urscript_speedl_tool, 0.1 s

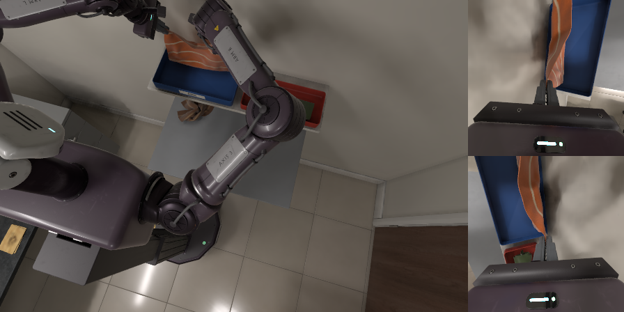R -28 707 599, 1 90 44, 25 -43 87, 2. L -237 708 657, 31 88 35, -25 43 -87, 2. Base. Camera 2041, 0 96 28, 100 0 0

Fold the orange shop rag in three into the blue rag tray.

speedl(in_tool([-0.005, -0.058, -0.009, 0.13, 0.01, 0.02]), a=5) # right
rq_move(248) # right
speedl(in_tool([0.007, 0.052, -0.018, -0.15, -0.02, -0.02]), a=5) # left
rq_move(249) # left
set_base([0.000, 0.000, 0.00])
